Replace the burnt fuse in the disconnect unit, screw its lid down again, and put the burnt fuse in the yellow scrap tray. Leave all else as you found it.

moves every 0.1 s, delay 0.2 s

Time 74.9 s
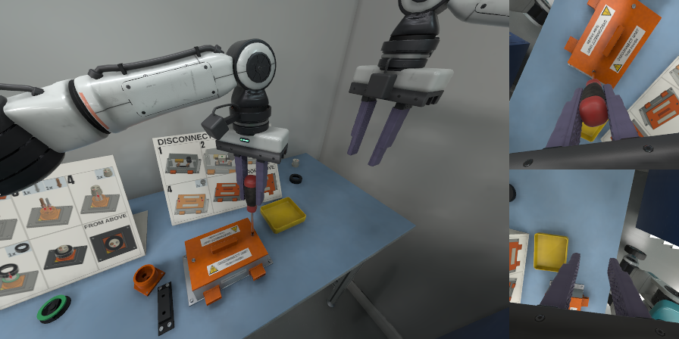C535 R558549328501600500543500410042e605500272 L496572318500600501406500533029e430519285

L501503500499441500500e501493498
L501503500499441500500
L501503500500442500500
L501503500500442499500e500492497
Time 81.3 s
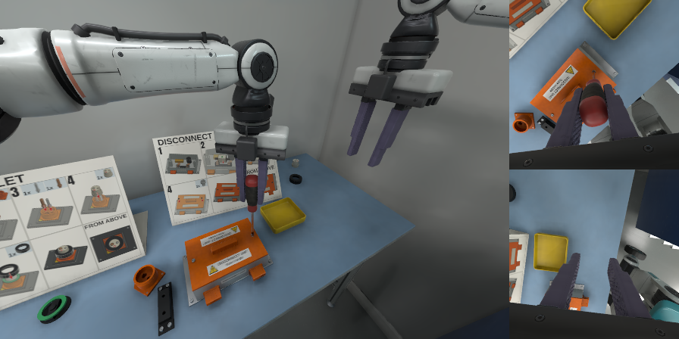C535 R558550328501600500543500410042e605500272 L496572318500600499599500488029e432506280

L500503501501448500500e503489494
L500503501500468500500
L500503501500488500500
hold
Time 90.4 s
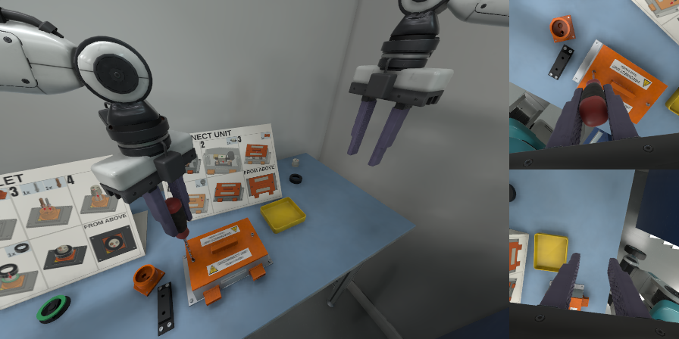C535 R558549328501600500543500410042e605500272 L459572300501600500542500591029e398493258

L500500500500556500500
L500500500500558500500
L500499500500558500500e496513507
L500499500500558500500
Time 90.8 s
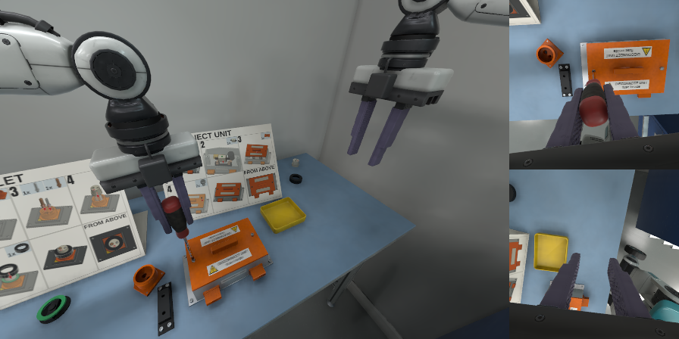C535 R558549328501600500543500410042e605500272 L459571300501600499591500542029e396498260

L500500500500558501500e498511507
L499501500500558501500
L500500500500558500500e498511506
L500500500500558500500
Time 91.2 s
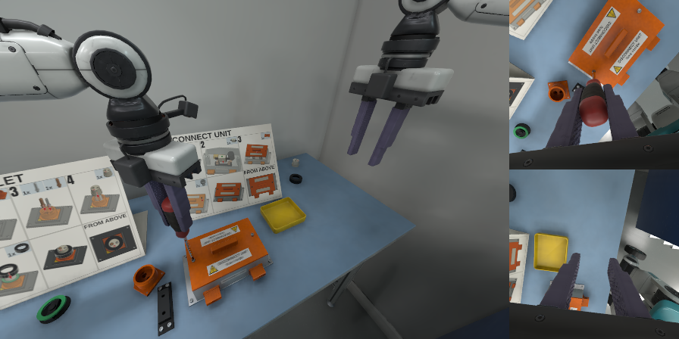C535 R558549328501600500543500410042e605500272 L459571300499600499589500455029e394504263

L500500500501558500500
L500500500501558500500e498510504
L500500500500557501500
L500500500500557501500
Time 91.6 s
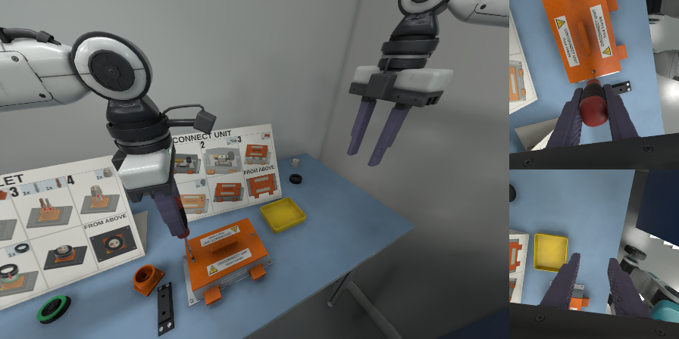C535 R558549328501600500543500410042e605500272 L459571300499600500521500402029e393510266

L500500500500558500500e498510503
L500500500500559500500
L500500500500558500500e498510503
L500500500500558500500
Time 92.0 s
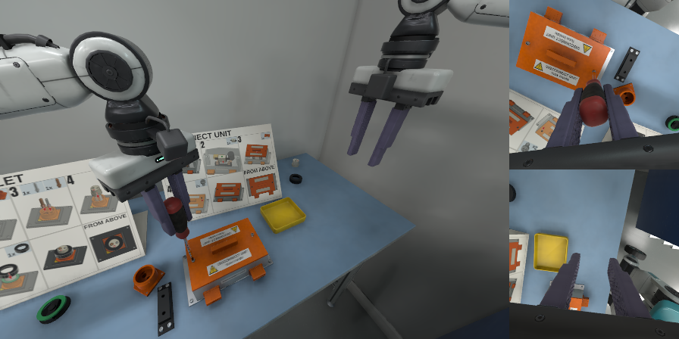C535 R558549328501600500543500410042e605500272 L459571300499600501437500422029e393514268

L500500500500558500500e499509503
L500500500500558500500
L500500500500558500500
L501501500500554500500e501508503
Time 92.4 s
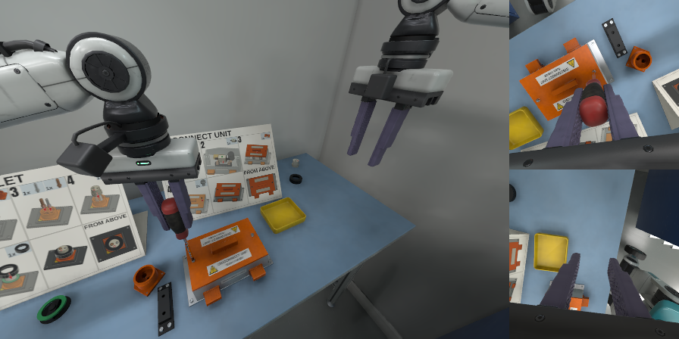C535 R558549328501600500543500410042e605500272 L459571300500600501400500500029e392519270

L500503500500534500500
L500505500500507500500
L500504500500477500500
L500504500500453500500
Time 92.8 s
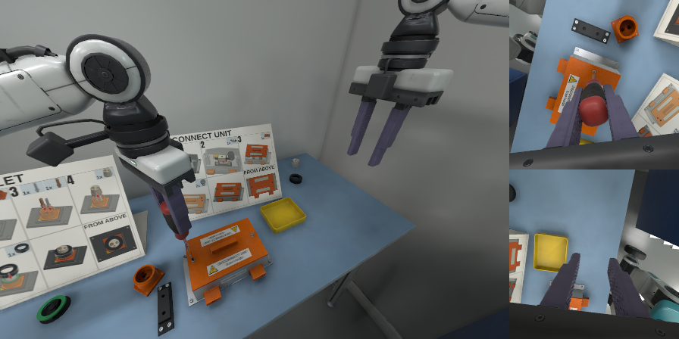C535 R558549328501600500543500410042e605500272 L459572301501600501419500559029e392523271

L500503500500443500500e500491497
L500503500500441500500
L500503500500441499500e500490496
L500503500500441499500
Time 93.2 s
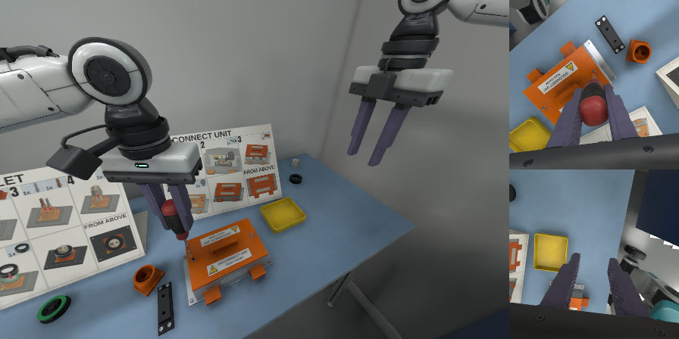C535 R558549328501600500543500410042e605500272 L459572301500600501400500494029e392520270

L500503500500441499500
L501503500499441500500e502489497
L501503500499440500500
L501503500500441499500
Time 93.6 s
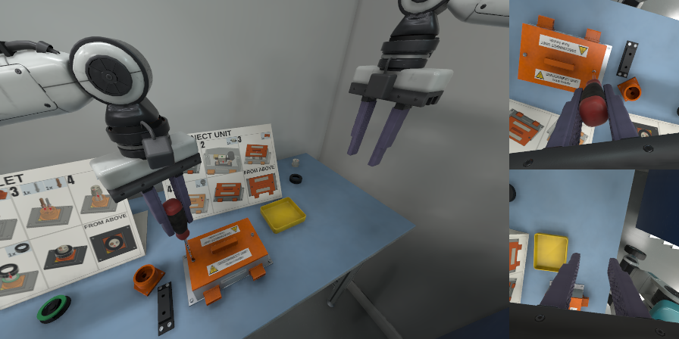C535 R558549328501600500543500410042e605500272 L459572301499600501442500418029e392516269

L500503500500441499500e500490495
L500503500500441499500
L500503500500441499500e501489495
L501503500500440499500
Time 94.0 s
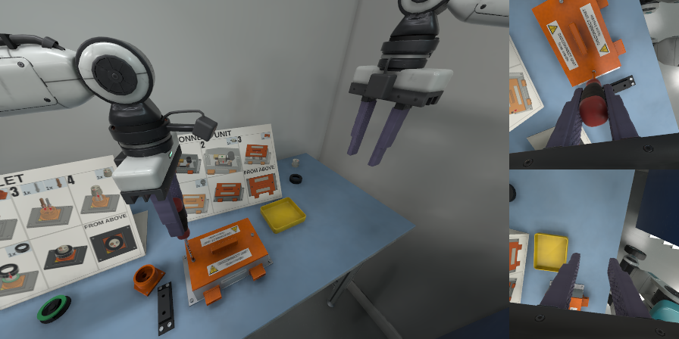C535 R558549328501600500543500410042e605500272 L459572301499600500528500404029e393511267

L501503500500440499500e502489494
L500503501500441499500
L500503501500441499500e502488494
L500503501500441499500
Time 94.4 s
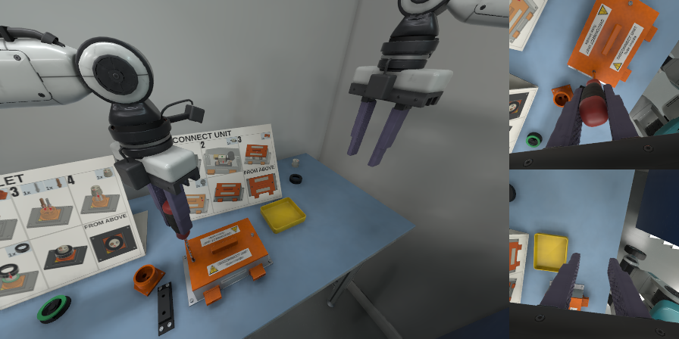C535 R558549328501600500543500410042e605500272 L459572300499600500592501462029e394506265

L500503500500441500500e504487493
L500503500500441500500
L500503500500440499500e505486492
L500502500500444499500
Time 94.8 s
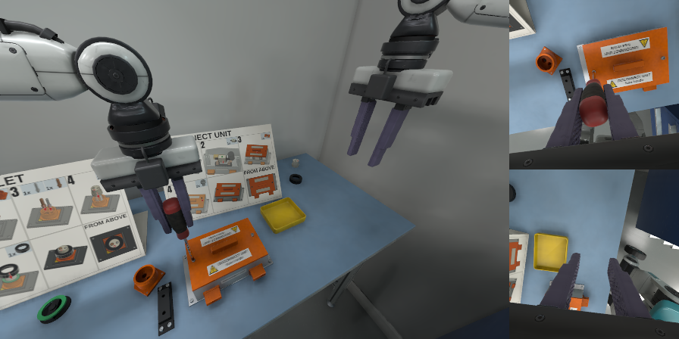C535 R558549328501600500543500410042e605500272 L459572300500600499588500548029e395500262

L500500500500466500500
L501497500500492500500
L500496500500522500500e499503502
L500497500500546500500e496510506
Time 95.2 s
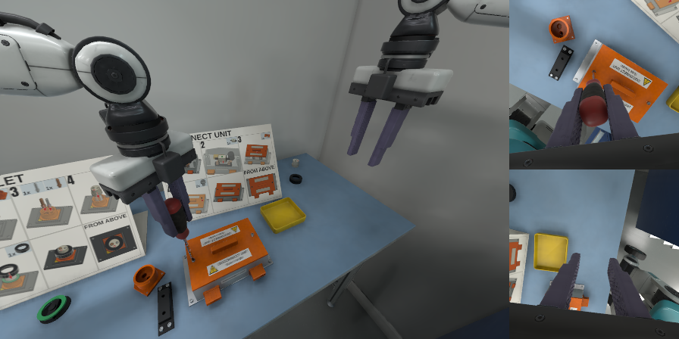C535 R558549328501600500543500410042e605500272 L459572300501600500543500590029e397495259

L500499500500556500500
L500500501500558500500e496514508
L500500500500558500500
L499500500500558501500e497512507
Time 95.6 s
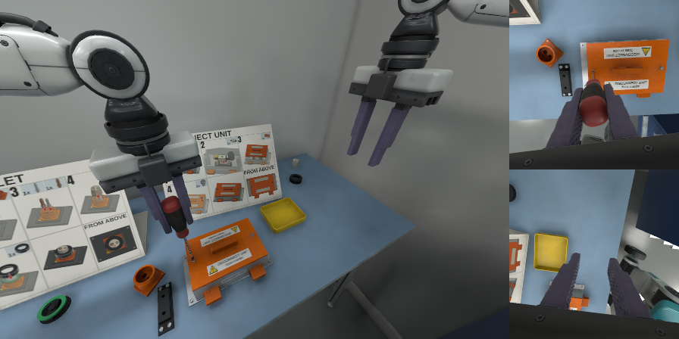C535 R558549328501600500543500410042e605500272 L459571300501600499591499542029e395499261

L499500500500558501500
L500500500500558500500e498511506
L500500500500558500500
L500500500500558501500
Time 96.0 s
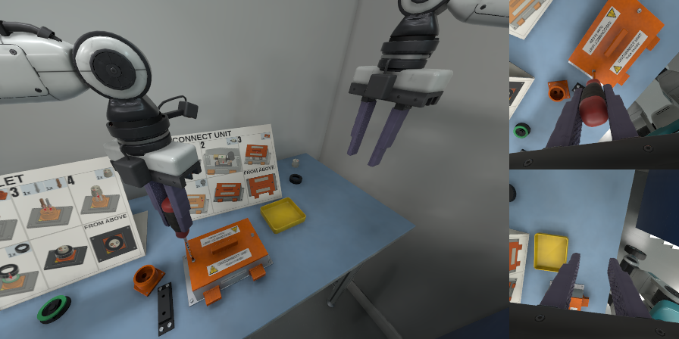C535 R558550328501600500543500410042e605500272 L459571300500600499590500455029e394505264

L500500500501558500500e499510504
L500500500500558500500
L500500500500558500500
L500500500500558500500e499510504
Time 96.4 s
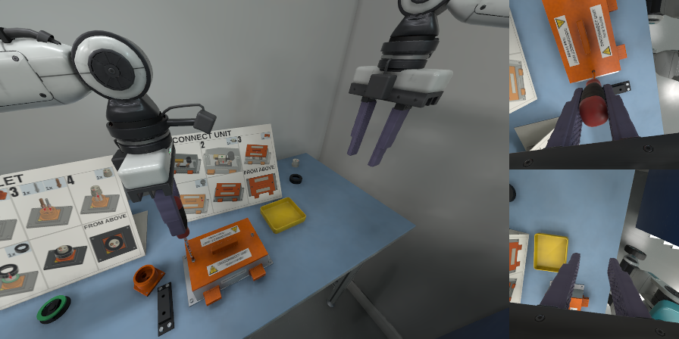C535 R558549328501600500543500410042e605500272 L459571300499600500521500402029e393510266

L500500501501558500500
L500500500501558500500e499509503
L500500500500558501500
L500500500500558500500
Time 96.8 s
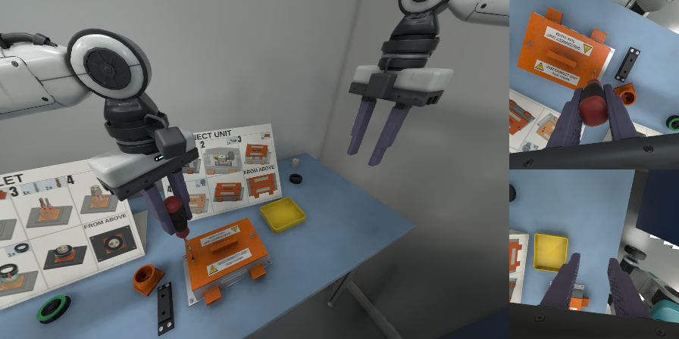C535 R558549328501600500543500410042e605500272 L459571300500600501437500422029e392515268

L501500500500558500500e499509503
L500500500500558500500
L501500500500558500500
L500500500500554500500e500507502
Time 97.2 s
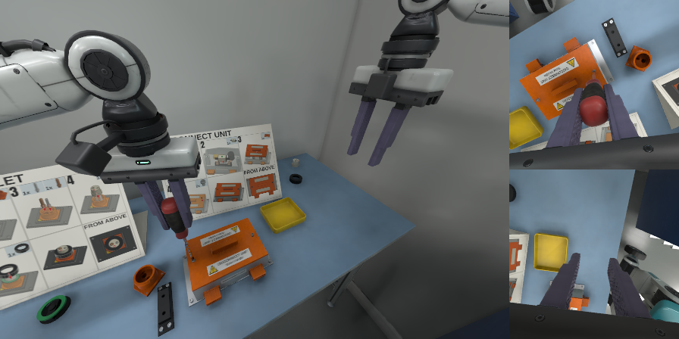C535 R558549328501600500543500410042e605500272 L459571301500600501400500500029e392520270

L500500500500533500500
L500500500500511500500
L500500500500502500500
hold
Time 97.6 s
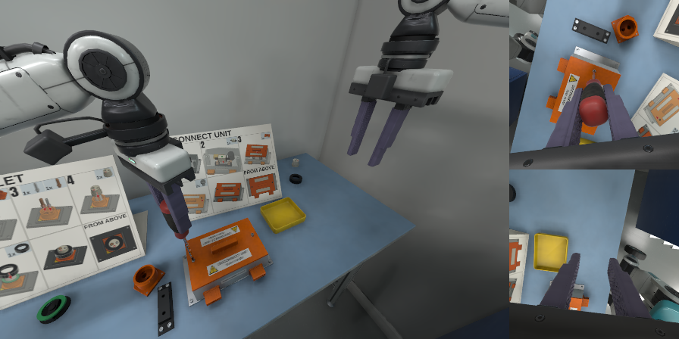C535 R558549328501600500543500410042e605500272 L459571300501600501419500559029e392523271

hold
L500503500
L500506500500496500500
L500505500500476500500
L500504500500454500500
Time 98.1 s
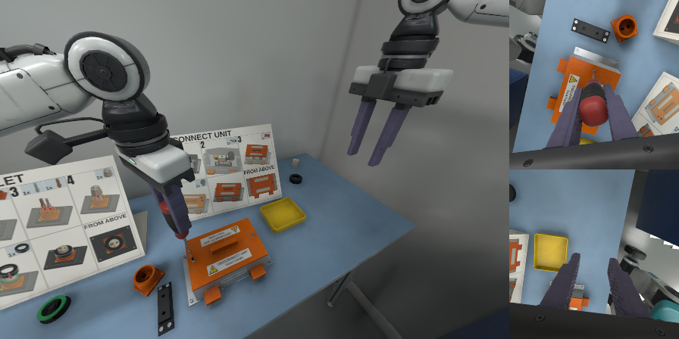C535 R558549328501600500543500410042e605500272 L459572301501600501420500560029e392523271

L500503500500443500500e498491496
L500503500500441499500
L500503500500441499500
L500503500499441500500e501490497
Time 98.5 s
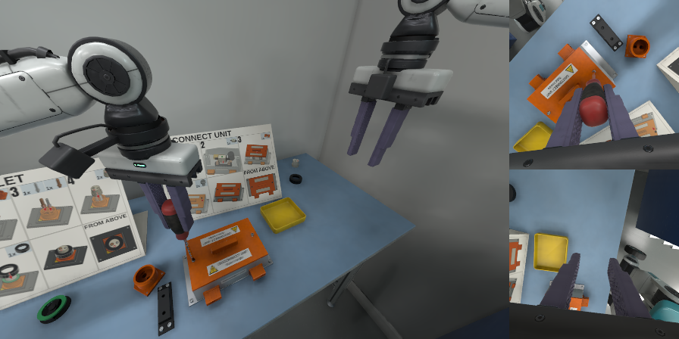C535 R558549328501600500543500410042e605500272 L459572301500600502400500505029e392521270

L501503500499442500500
L501503500500442500500
L500503499500441499500e500490496
L500503500500441499500
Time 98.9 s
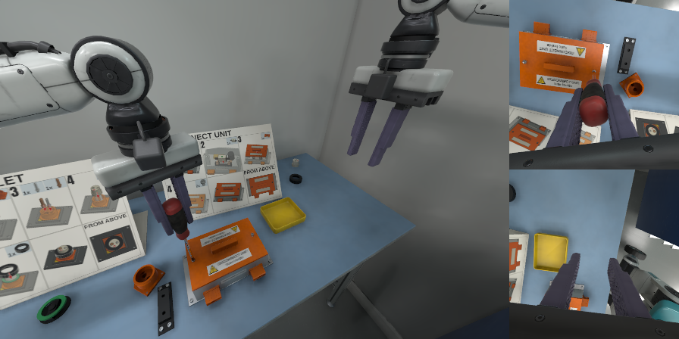C535 R558549328501600500543500410042e605500272 L459572301499600501434500425029e392517269

L501503500500441499500e501490496
L501503500500441499500
L501503500500442499500e501490495
L500503501500442499500
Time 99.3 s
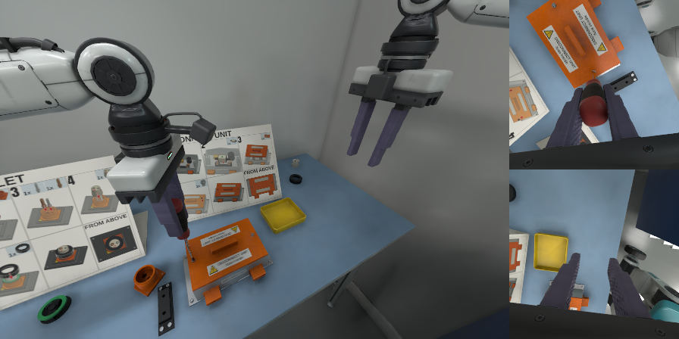C535 R558550328501600500543500410042e605500272 L459572300499600500517501401029e393512268

L501503501500441499500e502489495
L500503501500441499500
L500503501500441499500e502488494
L500503501500441499500
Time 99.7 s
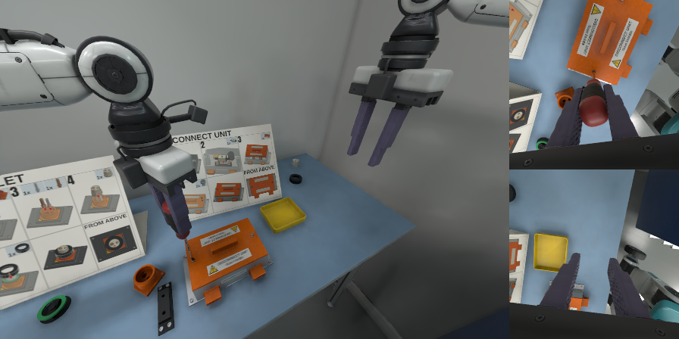C535 R558549328501600500543500410042e605500272 L459572300499600499587500452029e394507265

L501503500500441500500e503487493
L501503500500441500500
L500503500500442500500e504487492
L500502500500446499500
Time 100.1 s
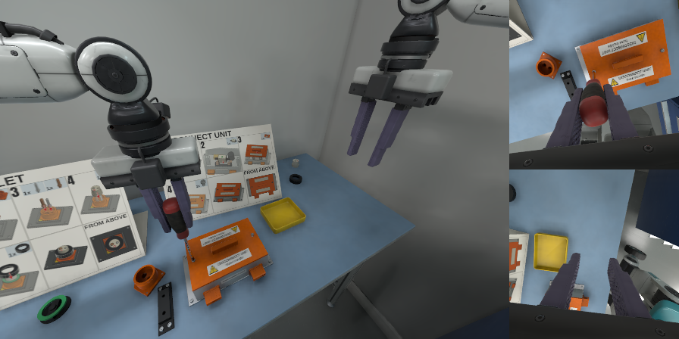C535 R558550328501600500543500410042e605500272 L459572300500600499592500538029e395502262

L500500500500466500500
L500497500500492500500
L500496500500522500500e498502501
L500497500500546500500e497509506
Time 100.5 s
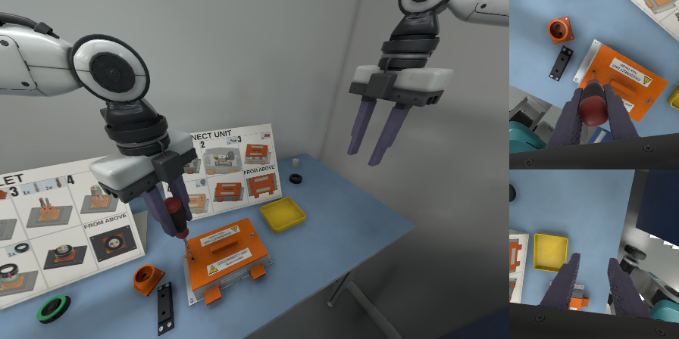C535 R558549328501600500543500410042e605500272 L459572300501600500544500590029e396497259

L500499500500556500500
L500500500500558500500e497514508
L500500501500558501500
L500500500500558501500e498512507
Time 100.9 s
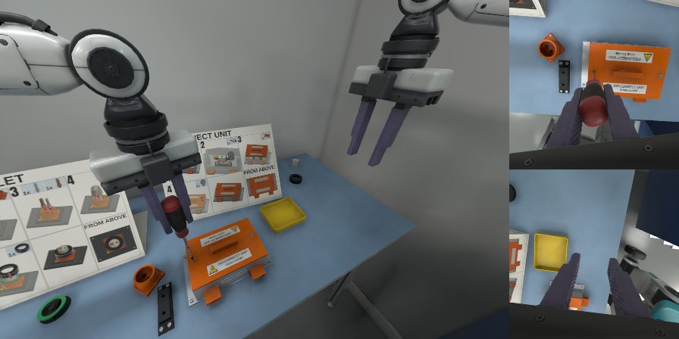C535 R558549328501600500543500410042e605500272 L459571300501600499585500552029e395501261

L500500500500558500500
L499500500500558500500e497511505
L499500500500558500500
L500500500500558500500
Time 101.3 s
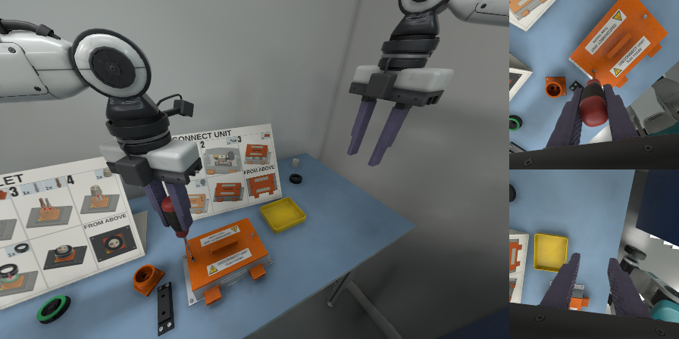C535 R558549328501600500543500410042e605500272 L459571300500600499594500466029e394506265

L500500500501558501500e499510505
L500500501501558501500
L500500500500558500500e499510504
L500500500500558500500
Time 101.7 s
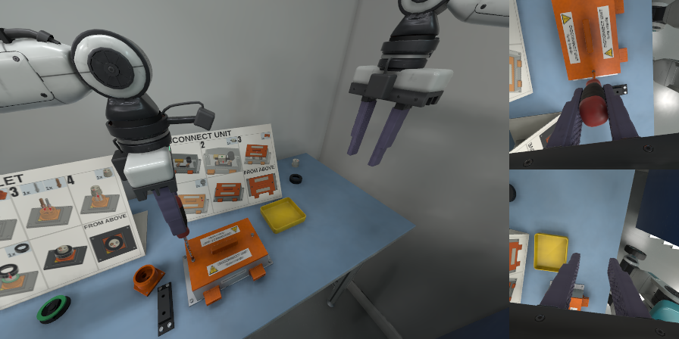C535 R558549328501600500543500410042e605500272 L459571300499600500532500405029e393512267

L500500500500558500500e499509503
L500500500500558500500
L501500500500558500500
L500500500500558500500e499509503
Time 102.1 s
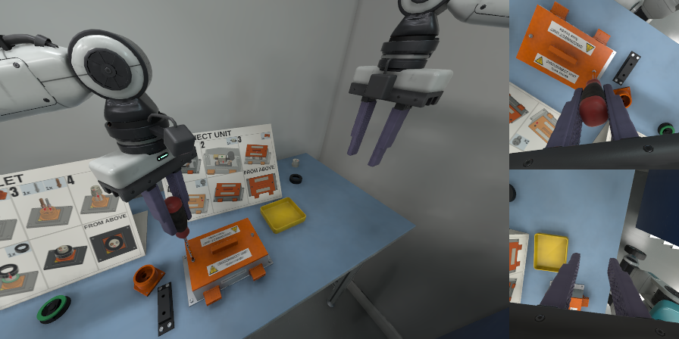C535 R558549328501600500543500410042e605500272 L459571300499600501446500416029e393516269

L500500500501558500500
L500500500501558500500
L500500500500558501500e500500500
L501501500500554500500e500495498
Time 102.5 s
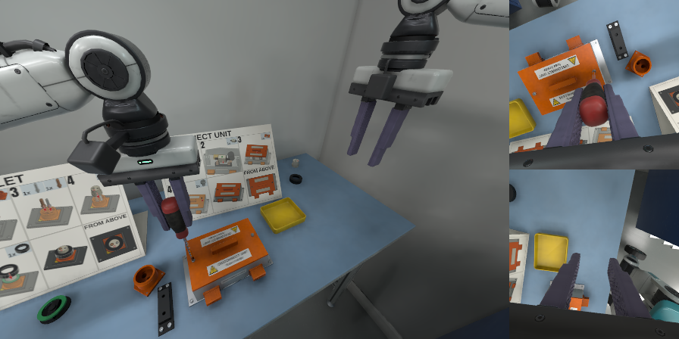C535 R558550328501600500543500410042e605500272 L459571301500600501401500489029e392521270

L501503500500534500500
L500506500500508500500
L500504500500477500500
L500504500500453500500e499493497
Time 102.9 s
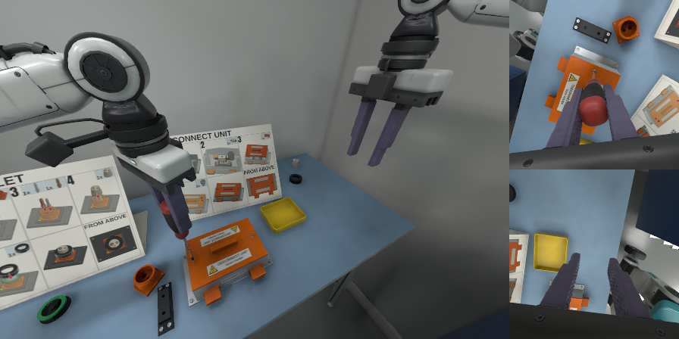C535 R558549328501600500543500410042e605500272 L459572301501600501419500558029e392522270

L500503500500443499500e499489495
L500503500500441499500
L500503500499441499500
L500503500499441499500e501491497
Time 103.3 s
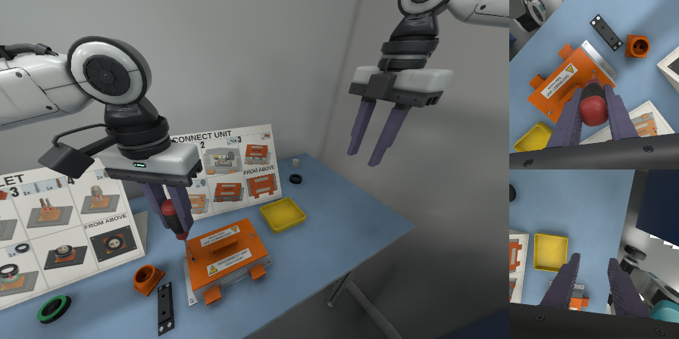C535 R558549328501600500543500410042e605500272 L459572301500600502400500505029e392519269

L501503499500441500500
L501503499500441500500e502488496
L501503500499441499500
L500503500499440499500e501490496
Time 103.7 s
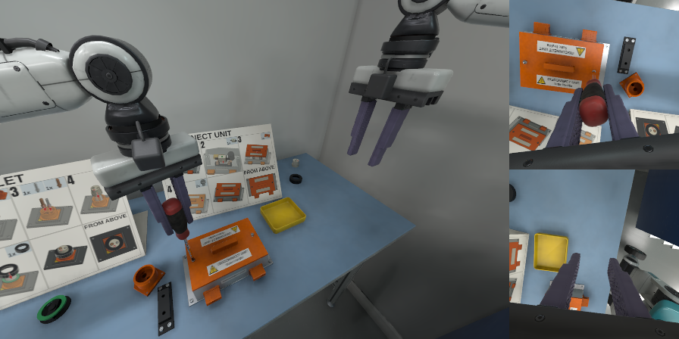C535 R558549328501600500543500410042e605500272 L459572301499600501434500425029e392514268

L501503500500441499500
L501503500500441499500
L501503500500441499500
L500503501500441499500
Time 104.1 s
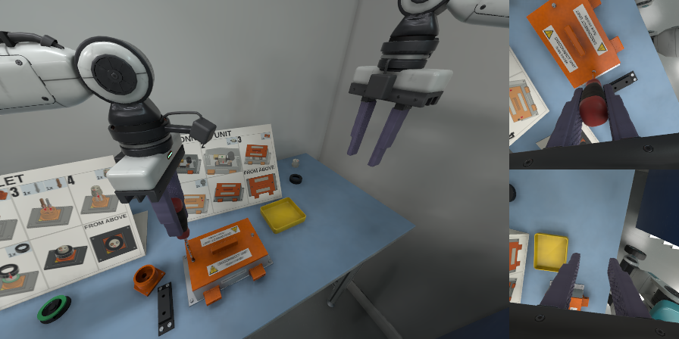C535 R558549328501600500543500410042e605500272 L459572300499600500517501401029e393510266

L500503501500441499500e501491495
L500503500500441499500
L501503500500440499500e502488493
L501503501500440500500
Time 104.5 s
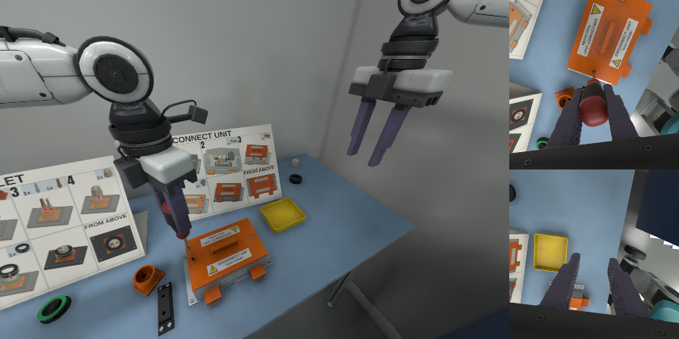C535 R558550328501600500543500410042e605500272 L459572300499600499587500451029e394506265

L500503501500441500500e504487493
L500503501500441499500
L500503500500441499500e504486491
L500503500500445500500
